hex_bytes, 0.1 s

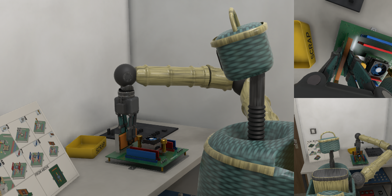R -90 555 1810, 0 100 0, 86 0 -50, 15. Base. Camera 642, -1 22 97, 100 3 0

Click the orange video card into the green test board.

800800800800800800EDA800800800
